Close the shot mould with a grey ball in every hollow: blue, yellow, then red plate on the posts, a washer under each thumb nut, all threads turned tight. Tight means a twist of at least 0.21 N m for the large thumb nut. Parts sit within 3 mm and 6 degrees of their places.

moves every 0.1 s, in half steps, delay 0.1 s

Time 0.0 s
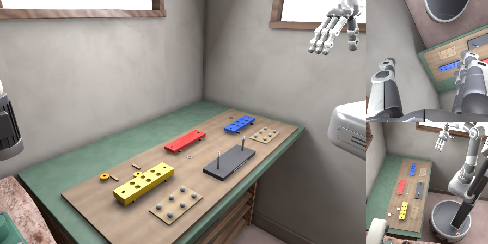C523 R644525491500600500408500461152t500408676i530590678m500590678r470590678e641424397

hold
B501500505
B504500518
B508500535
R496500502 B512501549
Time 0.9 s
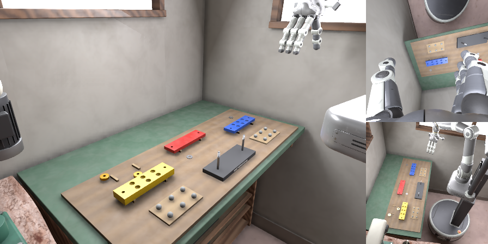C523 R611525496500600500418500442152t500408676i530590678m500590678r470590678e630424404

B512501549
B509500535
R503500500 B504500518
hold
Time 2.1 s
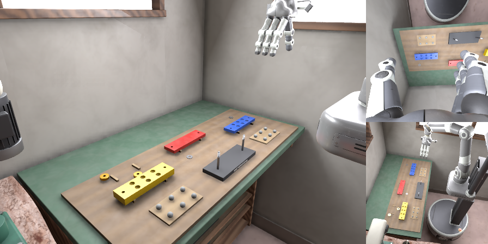C523 R591528496500600500425500434152t500411676i530587679m500587679r470587679e621425408

R467590530500542500500t500510499i500490499m500490499r500490499
R463598532500552500500t500508499i500490499m500490499r500490499
R463598532502560501500t500507500i500489500m500489500r500489500
R465598530503564500500t500506500i500488500m500488500r500488500
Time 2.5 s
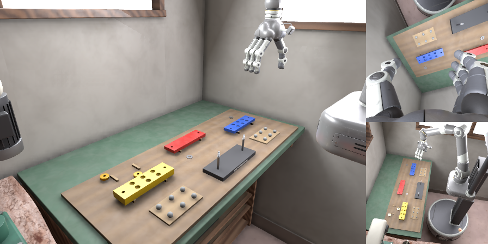C523 R584548503500600499407500463125t500423676i530572678m500572678r470572678e621430423

R463598532503566500500t500507500i500488500m500488500r500487500
R463598532503568500500t500508500i500488500m500488500r500488500
R465598533502568501500t500508499i500488500m500488500r500488500
R466598532503566503500t500509499i500489500m500489500r500489500
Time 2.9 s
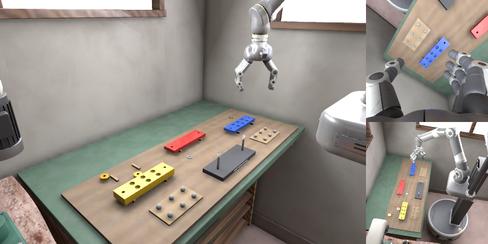C523 R576569510501600499401501514103t500431676i530557678m500557678r470557678e614440439

R466600532504562501500t500510500i500495500m500495500r500495500
R466598529503554500500t500510500i500496500m500496500r500496500
R468594526503546500500t500511500
R479578519504534501500t500499500i500499500m500499500r500499500
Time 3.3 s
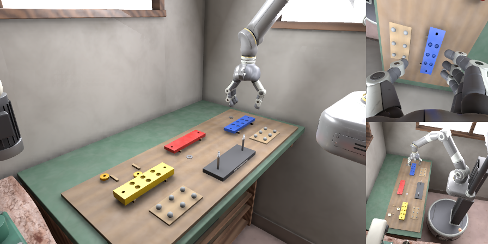C523 R568594517501600499419501559082t500443676i530549678m500549678r470549678e601457455

R488556511503520503500t500507500i500494500m500494500r500494500
R496530505502508501500t500503500i500499500m500499500r500499500
R500512503t500505500
Rt500503500i500499500m500499500r500499500
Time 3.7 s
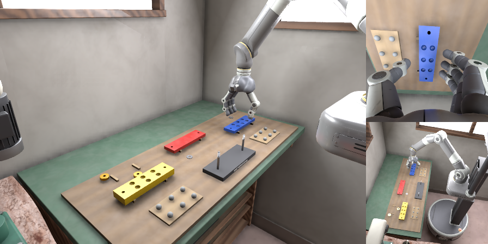C523 R566602519500600499425501566076t500447676i530546678m500546678r470546678e599462458

R500500500502500501500t500514498i500493499m500493499r500494499
Rt500502500i500501500m500501500r500501500
hold
hold
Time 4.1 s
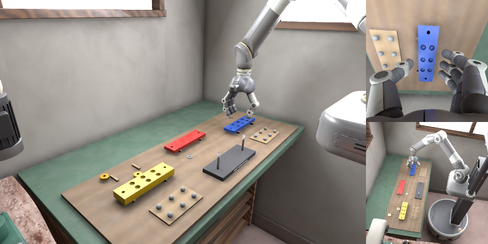C523 R566602519500600500425500566070t500453676i530546678m500546678r470546678e599462458

hold
Rt500499500
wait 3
R502518501
R502536501
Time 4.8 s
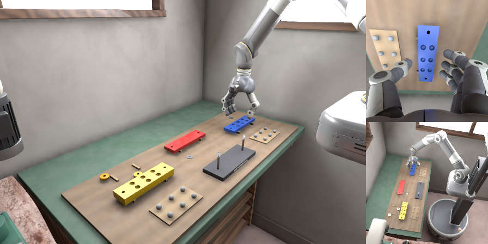C523 R566603519500600500425500566073t500450676i530547678m500547678r470547678e599463459

R502552501
R499554502
R500544500
R500526500
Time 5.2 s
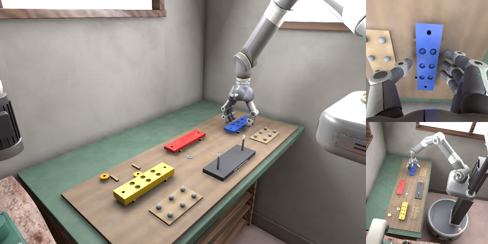C523 R566614519500600500425500566074t500450676i530547678m500547678r470547678e597470463

hold
R498502499
hold
R500500500t500504500i500496500m500496500r500496500
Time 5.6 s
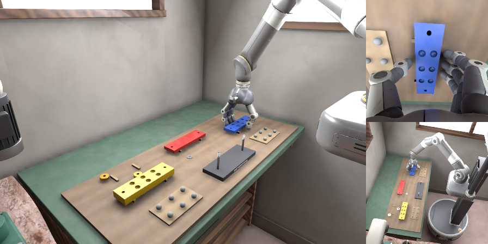C523 R566616519500600500425500566074t500450676i530547678m500547678r470547678e597471463

Rt500512500i500488500m500488500r500488500
Rt500512500i500488500m500488500r500488500
Rt500512500i500488500m500488500r500488500
Rt500503500i500499500m500499500r500499500
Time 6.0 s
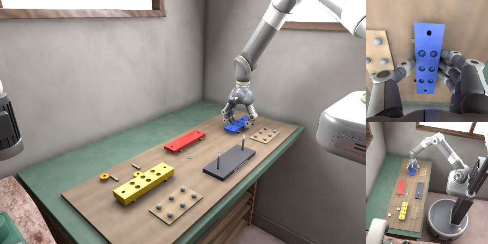C523 R566616519500600500425500566054t500460676i530537678m500537678r470537678e597471463

Rt500512497i500495499m500495499r500495499
Rt500525492i500489497m500489497r500489497
Rt500532489i500484496m500484496r500483496
R500496500t500530489i500484496m500484496
R500486500t500532489i500481496m500481496r500481496
R498470499r500481495
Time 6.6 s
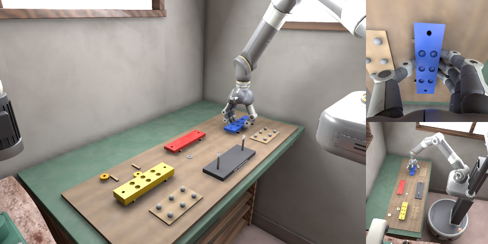C523 R566615519500600500425500566050t500463675i530536678m500536678r470536678e597471463

R495440488e511458478
R487418471e511440462
R476422447
R463442423
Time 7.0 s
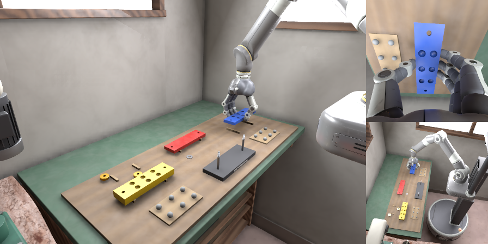C523 R564601513499600500425499566049t500463675i530536678m500536678r470536678e598459455

R454462411
R454476405
R454486402
R454490402
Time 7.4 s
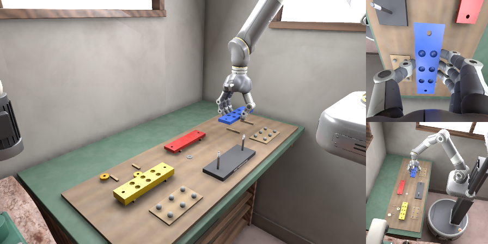C523 R553595492500600501425499566049t500463675i530536678m500536678r470536678e593449444

R454494402
R454496402
R454498402
R454498402
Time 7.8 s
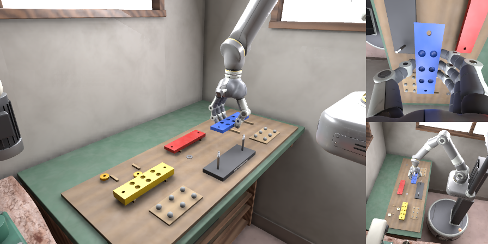C523 R544594473500600501425499566049t500463675i530536678m500536678r470536678e587444436

R454498402
R457498408
R466498428
R477498450
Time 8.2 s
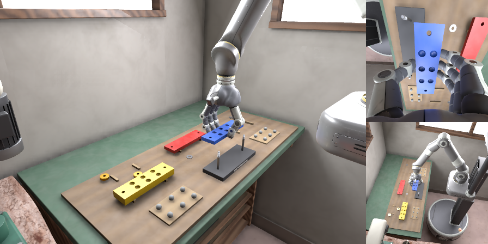C523 R534594451500600501425500566049t500463675i530536678m500536678r470536678e578441424

R489498473
R495498491
R497498497
hold
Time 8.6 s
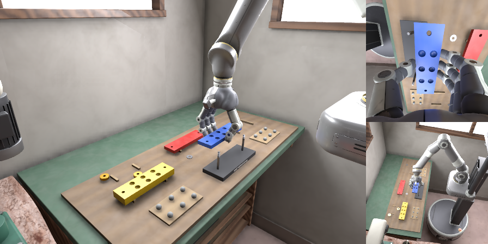C523 R532594447500600500425500566049t500463675i530536678m500536678r470536678e577441423

hold
R502496501
hold
hold
hold
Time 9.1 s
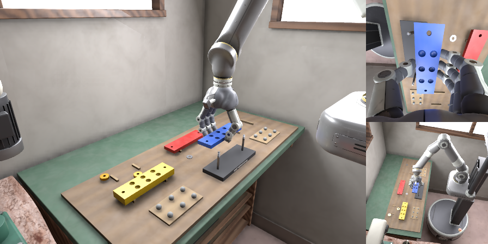C523 R532594448500600500425500566049t500463675i530536678m500536678r470536678e577441423

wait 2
R515498489
R532498477
R543500470502500501500
R543502470
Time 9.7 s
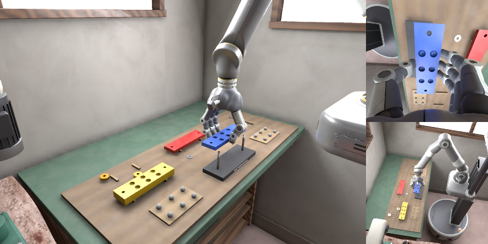C523 R538595444499600500425499566049t500463675i530536678m500536678r470536678e579439421

R529506480
R512510492
R503512497
R500512500
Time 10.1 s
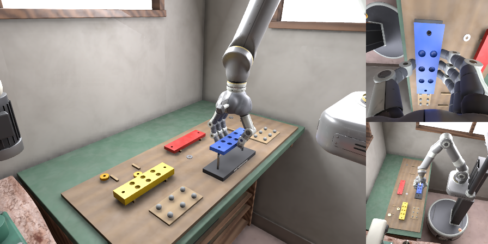C523 R542597441499600500425499566049t500463675i530536678m500536678r470536678e580438420

R500508500
R500504500
R500500500
hold
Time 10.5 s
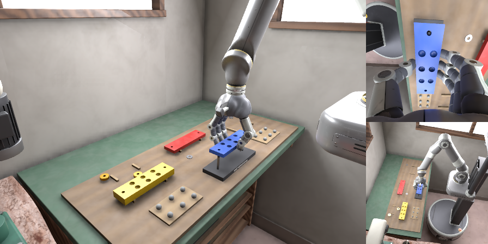C523 R541599441499600500425499566049t500463675i530536678m500536678r470536678e578440421

hold
R500516500
R500538500
R500552500
R500552500
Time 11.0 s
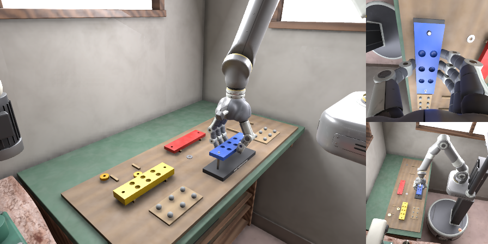C523 R541605441500600500425499566049t500463675i530536678m500536678r470536678e572444424

R502538501
R500522500502500501500t500524493i500486496m500486496r500485496
R501508498t500508498i500495499m500495499r500495499
Rt500499500i500501500m500501500r500501500
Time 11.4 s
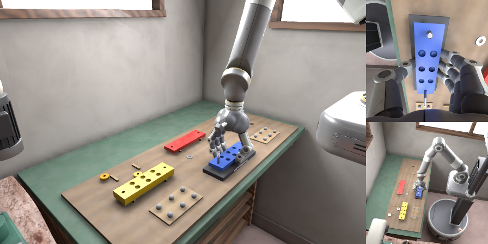C523 R541612441499600500425499566049t500463675i530536678m500536678r470536678e568449426

Rt500498500i500502500m500502500r500502500
R500498500t500498500i500503500m500503500r500503500
Rt500497500i500504500m500504500r500504500
Rt500493500i500507500m500507500r500506500
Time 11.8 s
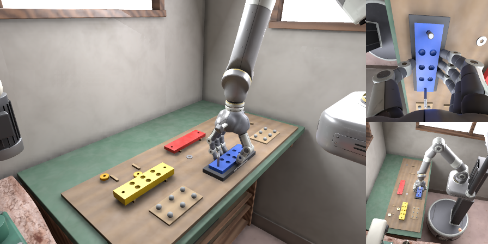C523 R541612441499600501425499566055t500460675i530539678m500539678r470539678e568449426

Ri500505500m500505500
hold
Rr500502500
hold
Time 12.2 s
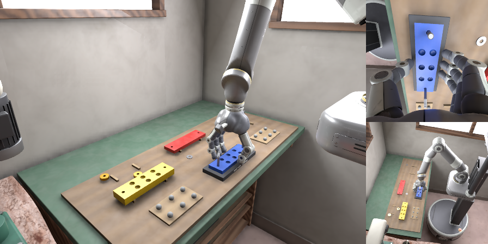C523 R541612441499600501425499566067t500454675i530544678m500544678r470544678e568449426

R500494500
R500488500
R502486501
R502488501
